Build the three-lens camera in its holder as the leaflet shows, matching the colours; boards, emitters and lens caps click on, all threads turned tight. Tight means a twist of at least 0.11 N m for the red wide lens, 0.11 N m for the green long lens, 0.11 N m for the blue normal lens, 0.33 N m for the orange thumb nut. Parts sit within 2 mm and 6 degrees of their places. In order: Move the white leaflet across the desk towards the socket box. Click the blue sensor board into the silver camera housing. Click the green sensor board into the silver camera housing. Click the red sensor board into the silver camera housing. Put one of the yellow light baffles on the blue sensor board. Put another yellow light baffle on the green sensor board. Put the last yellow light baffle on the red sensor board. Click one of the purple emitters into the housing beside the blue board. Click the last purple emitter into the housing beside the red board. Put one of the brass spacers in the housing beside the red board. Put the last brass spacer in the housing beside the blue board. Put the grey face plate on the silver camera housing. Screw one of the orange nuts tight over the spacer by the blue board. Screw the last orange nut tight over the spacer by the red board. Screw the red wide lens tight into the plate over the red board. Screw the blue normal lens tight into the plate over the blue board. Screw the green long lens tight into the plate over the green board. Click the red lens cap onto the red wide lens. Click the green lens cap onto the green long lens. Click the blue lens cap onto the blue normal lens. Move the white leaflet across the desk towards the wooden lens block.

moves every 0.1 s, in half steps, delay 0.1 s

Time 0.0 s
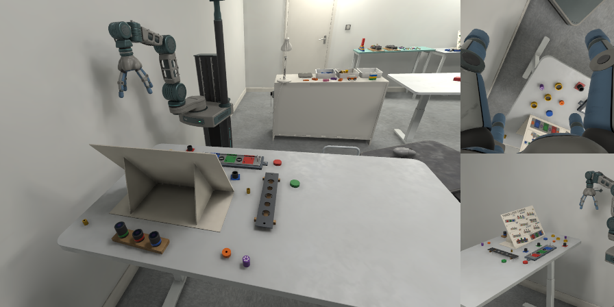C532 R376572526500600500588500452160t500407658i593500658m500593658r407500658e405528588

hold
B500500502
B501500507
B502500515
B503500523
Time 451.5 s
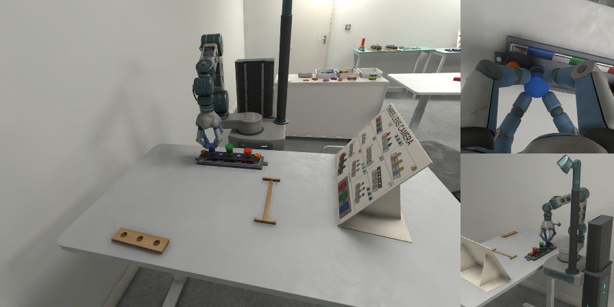C532 R469625467500600500568500427031t500474655i525500655m500524655r475500655e476529532

R500506500500534500500
R500506500500536500500
R500508500500536500500
R502508501500534500500
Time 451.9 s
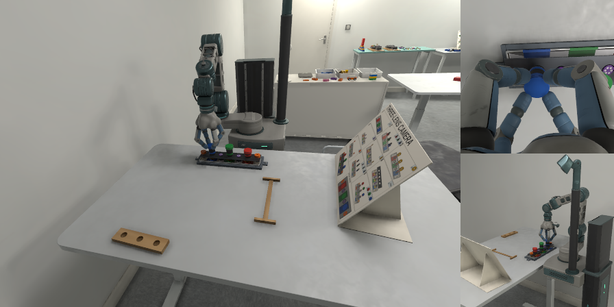C532 R469625467500600500546500411031t500474655i525500655m500524654r475500655e476529532

R502508501500532500500
R500508500500520500500
R501506498500508500500
hold
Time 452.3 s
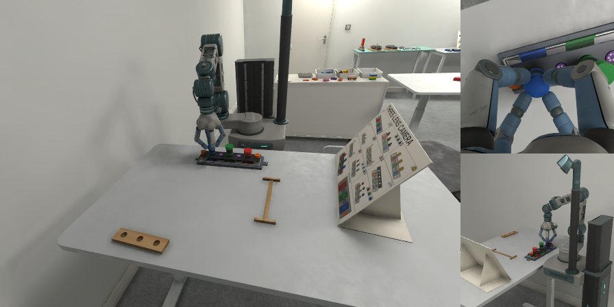C532 R469626467500600500529500404031t500474655i525500655m500524654r475500655e476529532

hold
R500506500
R500512500
R500518500
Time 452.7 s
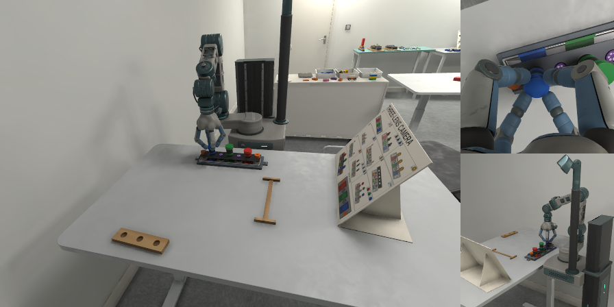C532 R469627467500600500529500404031t500474655i525500655m500524654r475500655e476529531

R500522500
R500522500
R500518500
R500506500
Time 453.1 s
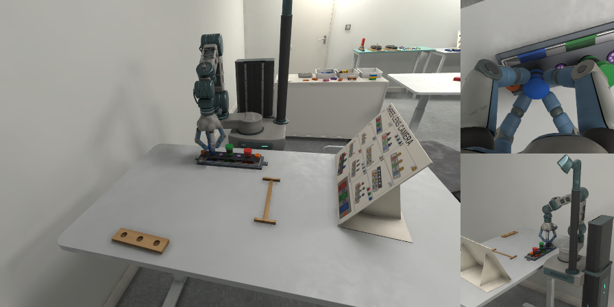C532 R469628467500600500529500404030t500474655i525500655m500523654r475500654e476529531

R499496502
R499492502
R500488500
hold
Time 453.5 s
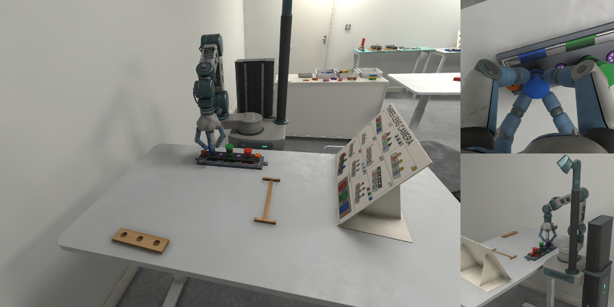C532 R469627467500600500529500404031t500474655i525500655m500524654r475500655e476529531

R498492499
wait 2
R497498501t500505498i491500496m500492497r508500497
Rt500500499i499500500m500499500r499500500
Rt500498500i502500500m500502500r498500500
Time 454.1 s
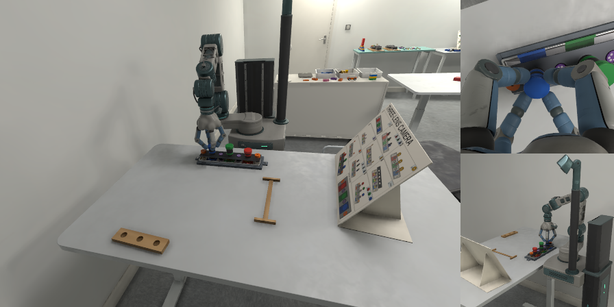C532 R469627467500600500529500404032t500473655i526500656m500524655r474500655e476529531

R500494500t500496500i504500500m500504500r496500500
R500478500t500488501i512500500m500512500r488500500
R503464497t500488502i514500501m500515502r487500502
R521450491500492500500t500491502r489500502
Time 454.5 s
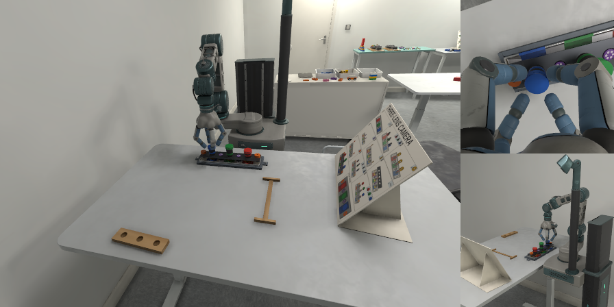C532 R469623467500600500529500404048t500465656i534500656m500532655r467500655e476529532

R544444482500484500500t500496501i506500501
R570450468502478501500m500503501r496500501
R585460462503472499500m500502501
R592464456501468498500t500499500
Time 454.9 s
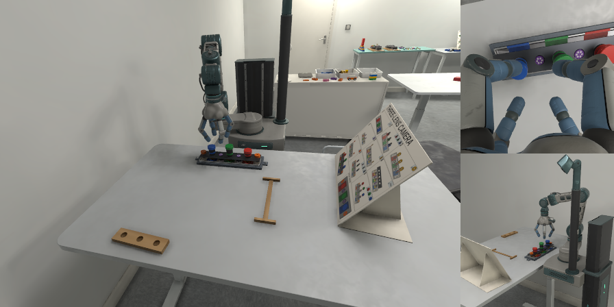C532 R480612462499600500541500409064t500458657i542500657m500541657r459500657e475529533

R593464459500468500500
R593464459500468500500e509494441
R593466459501468498500
R592466461501470498500
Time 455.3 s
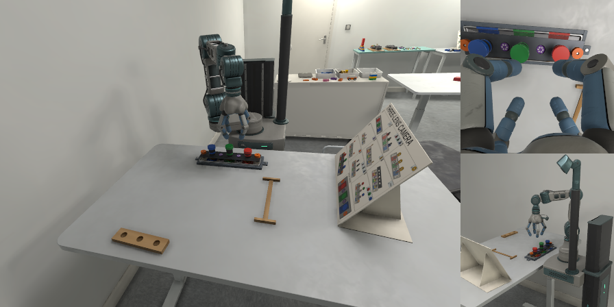C532 R500605454499600500561501421065t500458657i542500657m500542658r458500657e475529522

R592466456501470498500
R592466456500468500500
R592464461498468499500
R593464459499468497500
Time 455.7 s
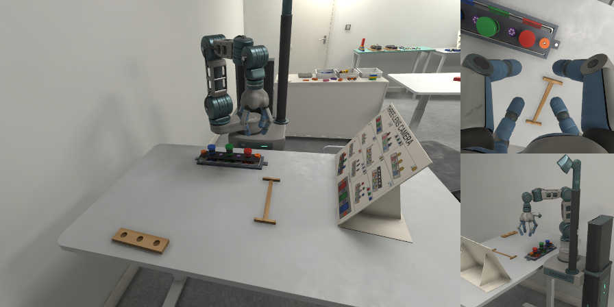C532 R520597445499600500578501437065t500458657i542500657m500542658r458500657e480529507

R591466458501470498500
R591466458500470500500
R589468459498470499500
R570474467498476499500
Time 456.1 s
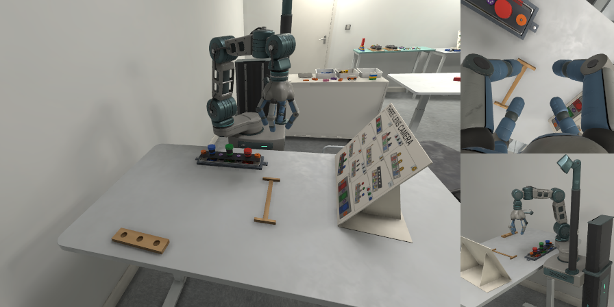C532 R540589436500600500590501457065t500458657i542500657m500542658r458500657e491530492

R547482476500484500500
R536484480500486500500
R538486481498486499500
R547484481498486499500e561480504
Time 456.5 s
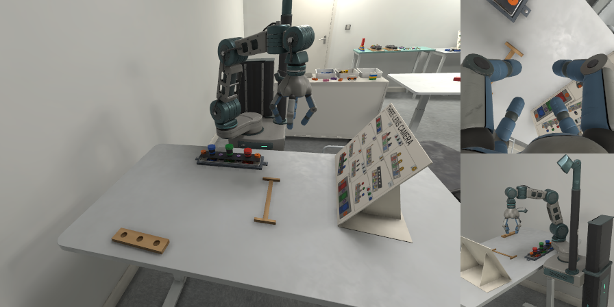C532 R551585431500600500595501469065t500458657i542500657m500542658r458500657e501531483

R564476472500480500500
R598468467500470500500
R619462465499464502500
R601464460497466501500
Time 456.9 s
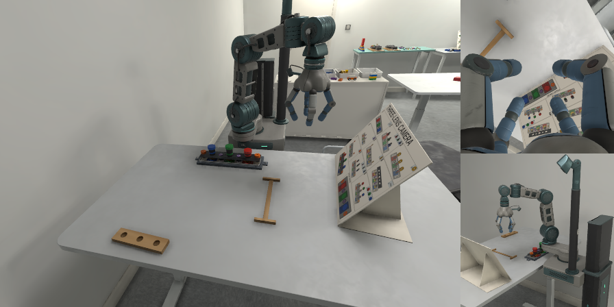C532 R566579425500600501599500485066t500458657i542500657m500542658r458500657e514529478

R586466456498468499500
R589468457498468499500
R595474459496470500500
R585480462493472497500
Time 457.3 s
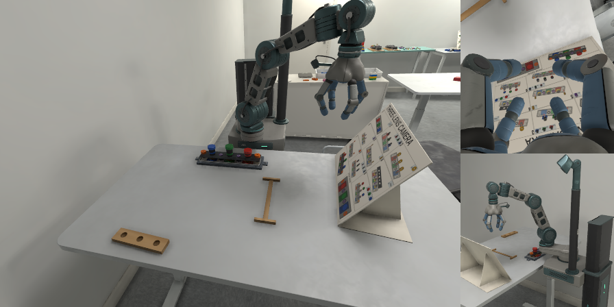C532 R588571415500600500599500512066t500458657i542500657m500542658r458500657e541536462

R575490466488476493500
R569498470484478491500
R564502472484480491500
R564504472484480491500
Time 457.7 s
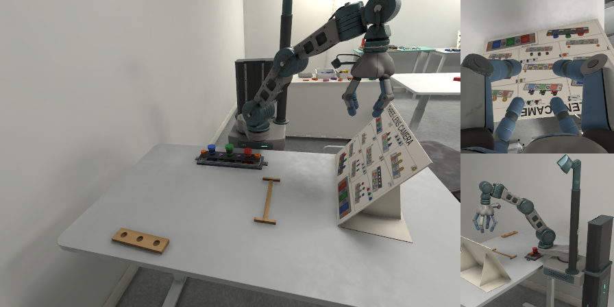C532 R603570409506599491596497528066t500458657i542500657m500542658r458500657e554541457

R564506472484480491500
R561504473485482489500
R556502476485484489500
R552502479486484492500
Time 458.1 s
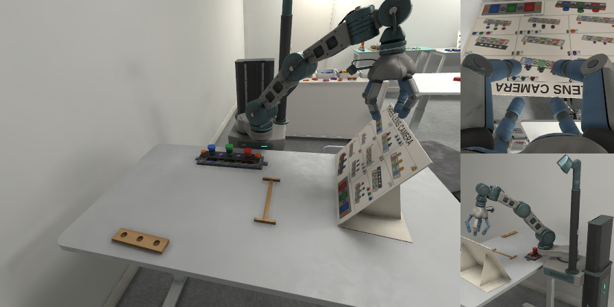C532 R615571404514598483591494540066t500458657i542500657m500542658r458500657e559544456

R543502481487486495500
R534502486491490496500
R519500491495494496500
R511500494497496497500
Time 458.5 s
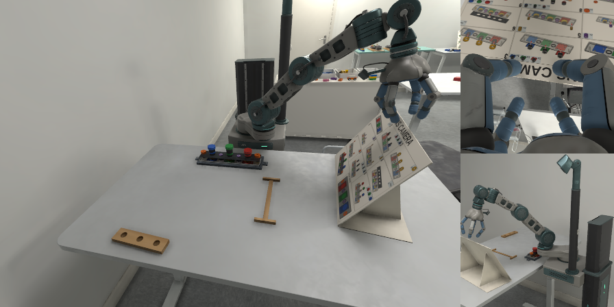C532 R624572400519596477587495549066t500458657i542500657m500542658r458500657e565547454

hold
R503500499498500499500
hold
hold
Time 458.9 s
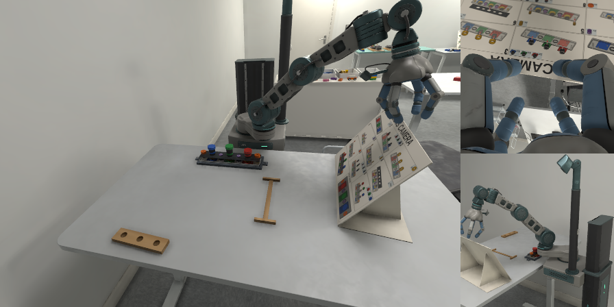C532 R625572399520595476586494550066t500458657i542500657m500542658r458500657e565548454

R496512498504502502500
R494526498508502506500
R493540495510504508500
R495546496511504509500
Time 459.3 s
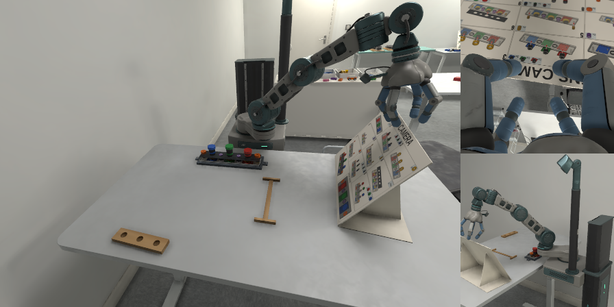C532 R624575399517596480587495549066t500458657i542500657m500542658r458500657e565548453

R493544495511504509500
R495540496510504508500
R497528497507502505500
R496516498505502504500e507512494
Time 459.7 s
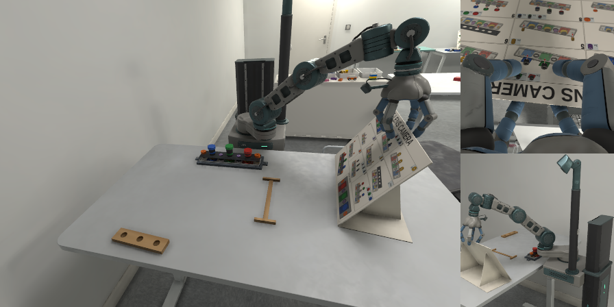C532 R623585398511599487589496546066t500458657i542500657m500542658r458500657e568551451

R498506499e502512496
hold
R498500499
hold
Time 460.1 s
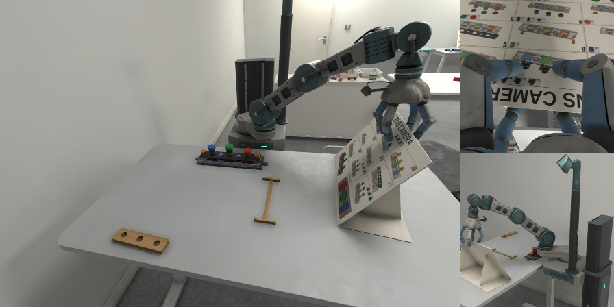C532 R623586398510599488589497545066t500458657i542500657m500542658r458500657e569552451

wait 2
Rt500504500i496500500m500495500r505500500
hold
Rt500504500i496500500m500495500r505500500
Rt500504500i496500500m500495500r505500500
Rt500504500i496500500m500495500r505500500
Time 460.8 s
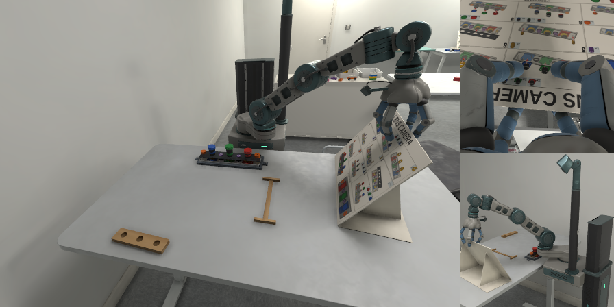C532 R623586398510599488589497545056t500462657i538500657m500537658r463500657e569553450

Rt500504500i496500500m500495500r505500500
Rt500504500i496500500m500495500r505500500
Rt500504500i496500500m500495500r505500500
Rt500504500i496500500m500495500r505500500
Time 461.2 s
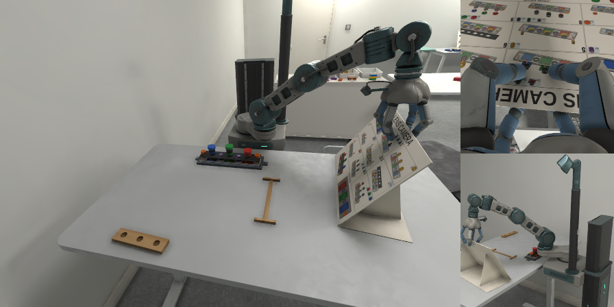C532 R623586398510599488589497545046t500467657i534500657m500532658r468500657e569552450

Rt500504500i496500500m500495500r505500500
Rt500504500i496500500m500495500r505500500
Rt500504500i496500500m500495500r505500500
Rt500504500i496500500m500500499r505500500
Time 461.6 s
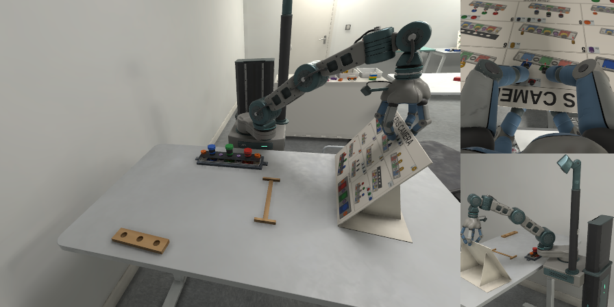C532 R623586398510599488589497545036t500472657i529500657m500527658r473500657e569553450

Rt500504501i496500501m500502500r499500500
Rt500504500i496500500m500502500r498500500
Rt500505500i496500500
Rt500506500i495500500
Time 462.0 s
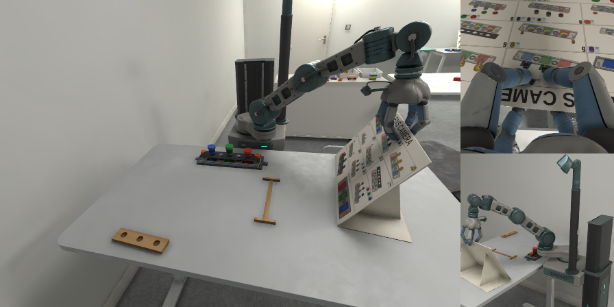C532 R623586398509599488589497545031t500477658i524500657m500526657r475500658e569553450

Rt500505500i496500500
Rt500500499i495500500
Rt500504498i497500499m500497499r504500499
Rt500508497i491500496m500489496r511500496
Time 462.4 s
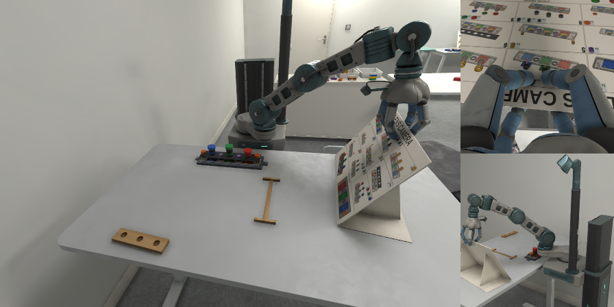C532 R623586398509599488589497545028t500480657i520500658m500527658r473500658e569553450

Rt500512495i484500492m500483493r518500492
Rt500512494i482500490m500481491r519500491
Rt500512494i483500491m500483492
Rm500485493
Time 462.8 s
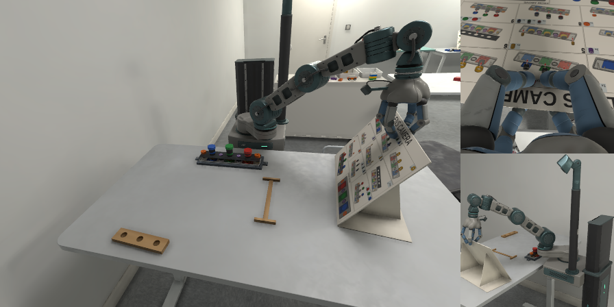C532 R622586398508599488589498545021t500483657i519500657m500523656r477500657e570553450

Ri484500492m500486494
R497498501
R482490506502500496500
R465482511505502498500
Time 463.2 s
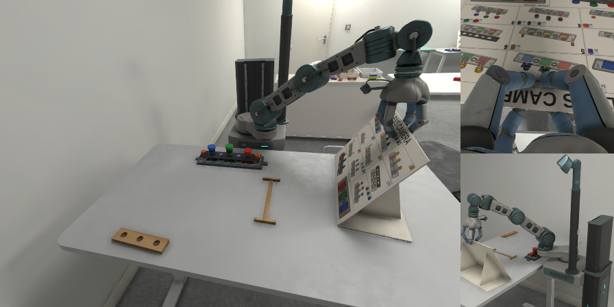C532 R621585399507599488589499545019t500483656i518500656m500521655r478500656e570553450

R454476517508504501500i486499492m500490495r513499494
R447474519509504504500i488499493m500492496r510499495
R441474521511502505500i491499495r509499496
R440474520511502505500i493499496r509499496
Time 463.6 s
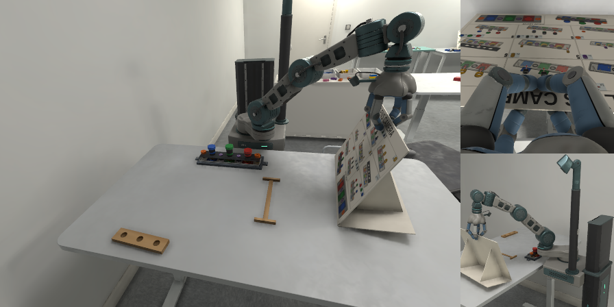C532 R611581403503600495590500543009t500489654i511500653m500517654r483500654e564549452

R441472521i492500496r507499497
R454462517r506499497
R469444511496498498500m501495498r506499497
R474446496494502498500m501495498r505498498
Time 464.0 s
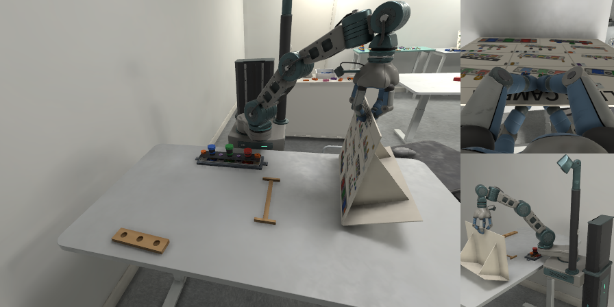C532 R599574406502600498591499542007t500489654i511500653m500516653r485500653e556543454

R454466481496510498500m501495498r505498498
R429484468500518500500m501495497r506498497e466488494
R417494461502524501500i492500495m501495497r506498496e460490492
R418498462502524501500i491500495m501495498r507498497e458494487
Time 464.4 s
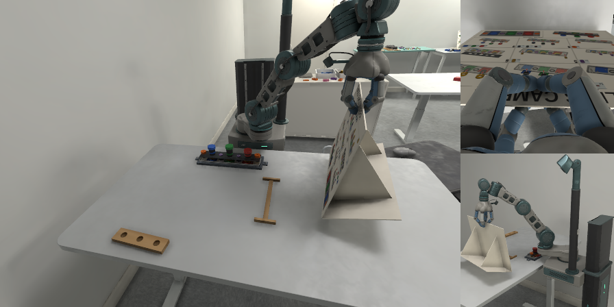C532 R586567400502600496595499532007t500489654i511500653m500515653r485500654e550541453

R416500463502524501500m501495498r506498497e454498485
R411498465500524500500i493500496m501495497r506498497e453498487
R409498469500524500500m501495497r505498497e453498487
R408498470502524501500m501495497r505498497e453498489
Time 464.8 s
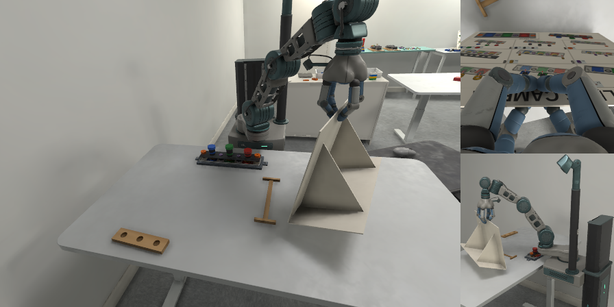C532 R570567393501600496599499516007t500489654i511500653m500516654r485500654e542541451

R403498473502524501500t500506497m501495498r505498498e453496489
R400498475502524501500i492500496m501495498r505498498
R400498480502524501500i493500496m501495498r505498498
R402498485502524501500t500504498m501495497r506498497
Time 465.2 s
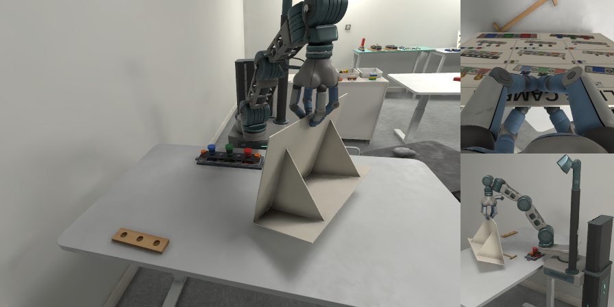C532 R549567388501600498600499499007t500489654i511500653m500516654r485500654e532540448

R400498491502526501500m501495497r506498497
R398498494502526501500t500505497m501495497r506498497
R399498497502524501500t500506497m501495497r505498497
R400498500502524501500m501495497r505498497
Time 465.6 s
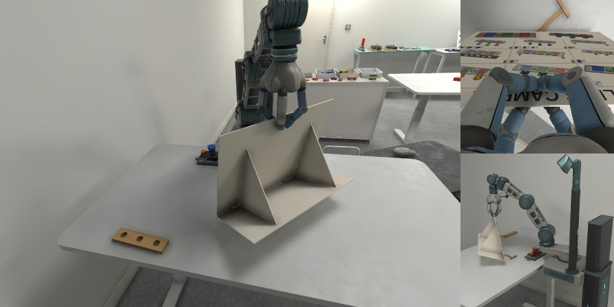C532 R528567385500600499598500480007t500489654i511500653m500515654r485500654e521540447

R401498504500524500500t500506496m501496497r505498497
R399498508500526500500m501496498r505498497
R400498512499526502500m501496498r505498498
R401498515499524502500m501496498r504498498
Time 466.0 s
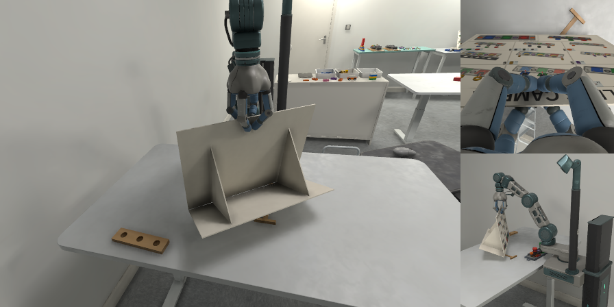C532 R506567386500600500593500462007t500489653i511500653m500516654r485500654e511539448

R404498518500524500500t500504498m501495497r506498497
R404498523500524500500m501494497r506498497
R409500525500524500500m501495497r506498497
R412498528500522500500t500506497m501495498r505498498
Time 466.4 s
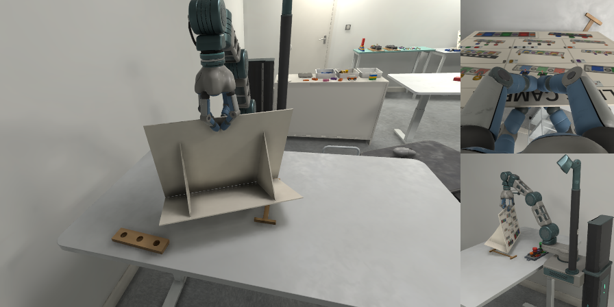C532 R485568390500600500584500446007t500489654i511500653m500516654r485500654e500538451

R413498531500522500500m501496498r505498498
R415498532499522502500m501496498r505498498
R421498534499522502500t500504498m501495497r506498497
R426498536500522500500m501495497r506498497
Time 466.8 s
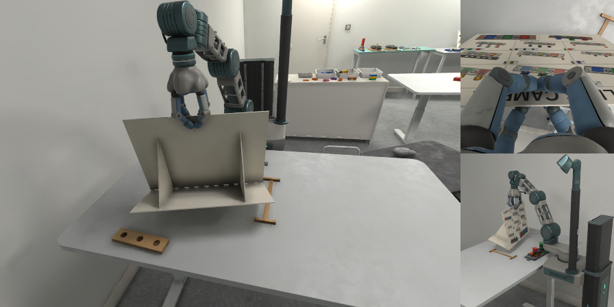C532 R467568397500600500574500433007t500489654i511500653m500516654r485500654e492537455

R431498536500520500500t500506496m501496498r505498497
R435498536502518501500m501496498r505498497
R439498537502518501500m501496498r505498497
R439498537500518500500m501496498r504498498
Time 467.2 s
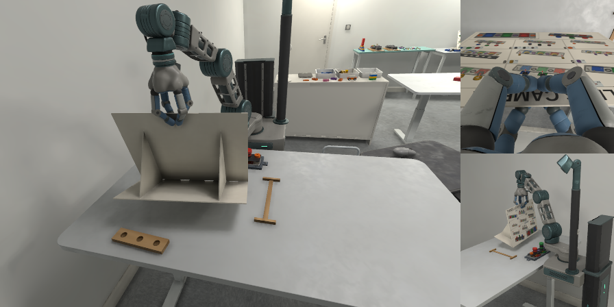C532 R452568404500600500564500423007t500489653i511500653m500516654r485500654e485537459

R438498539500518500500t500504498m501495497r506498497
R449506535499516502500m501495497r506498497
R464522524499512502500m501495497r506498497
R481526514500506500500t500506497m501496498r505498498
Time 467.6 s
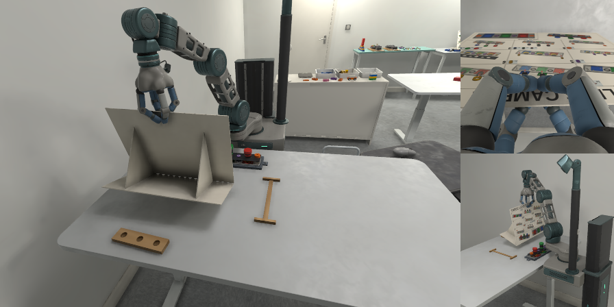C532 R440569412500600500554500416007t500489653i511500653m500516654r485500654e479537463

R491522505t500507496m501496498r504498498
R497514501m501496498r504498498
Rt500504498m501495497r506499497
Rm501495498r506498497
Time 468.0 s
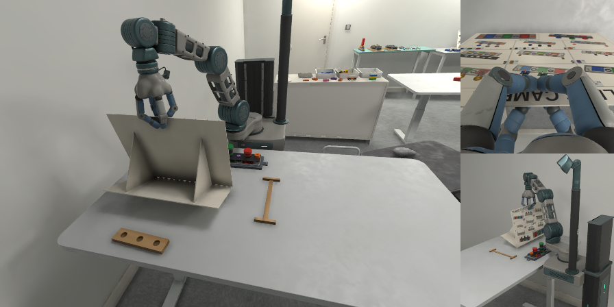C532 R439574413500600500552500415007t500489653i511500653m500516654r485500654e479535466

R500498500m501495498r506498497
Rm501495498r506498497
R500502494t500507496m501496498r505498497
R498510484m501496498r504498498
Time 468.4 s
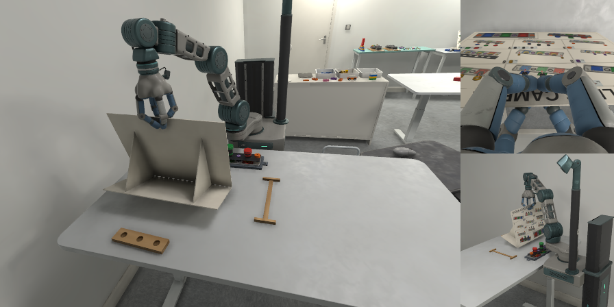C532 R439574413500600500552500415007t500489654i511500653m500515654r485500654e480535466

R497518481m501496498r504498498
R499520487m501496498r504498498
R498516488t500504498m501495497r506499497
R497512481m501495497r506499497
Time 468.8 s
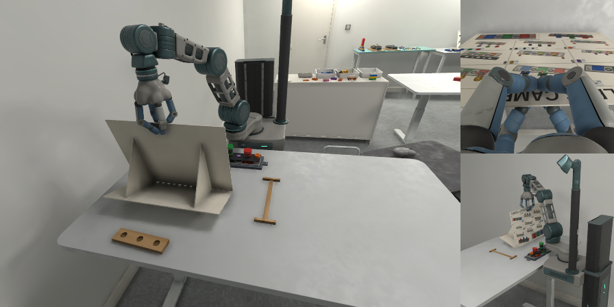C532 R438578409500600500552500415007t500490653i511500653m500515654r485500654e479536464

R493510471m501495497r506498497
R492508462497502501500m501495498r506498497
R491508459t500506497i490500494m501497499r504498498
R491508459497500503500t500504498i489501493m501497498r505498497
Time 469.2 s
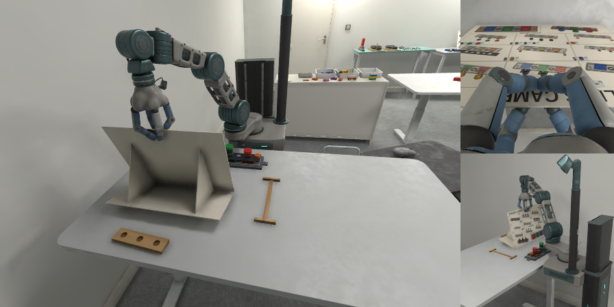C532 R436580402500600500551500414007t500489654i511500653m500516654r484500654e475541457

R490508466495500502500i493500496m501495497r506499496
R495504476495500502500i489501493m501496498r506498497
R496502488m501495498r506498497
Rt500506496i490500493m501496498r506498497
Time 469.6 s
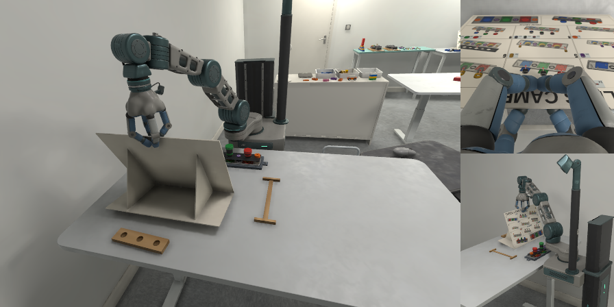C532 R435581396498600498552499414008t500489654i511500653m500517654r484500655e473544453

Rt500504498i489501493m501495497r506498496
Rt500506497i490500494m501495498r506498497
Rm501496498r506498497
Rt500503498i495500497m500498499r503499499
R499498497t500500499i500500499m500500499r501500500
R498498495t500498500i502500500m500502500r498500500
R498500495497500503500t500496500i504500500m500504500r496500500
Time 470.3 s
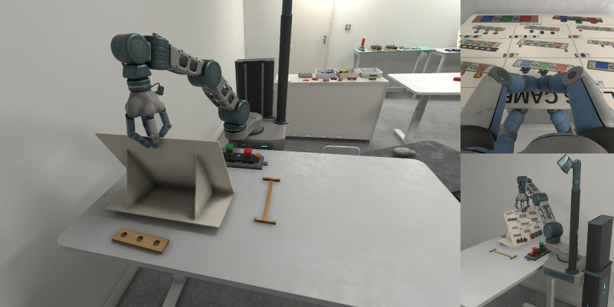C532 R435581396498600497552499414010t500489653i511500652m500517655r483500655e473545453

R498502495t500487502i512500502m500512501r488500500
R500502494t500474503i525500504m500528502r473500501
R498504488t500476503i524500504m500524502r470500501
R497506486497500501500t500484502i518500503m500514502r474500500
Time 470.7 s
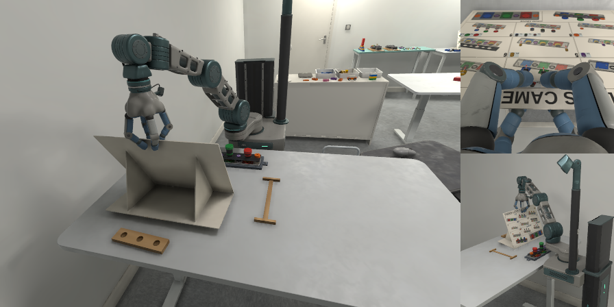C532 R435582395497600496552498414037t500474655i523500655m500530656r470500656e473545452

R496506488495498502500
R496506488494496504500i505500501r503500501
R497506486t500499500r510500501
R497506486497498503500t500499500m500498500
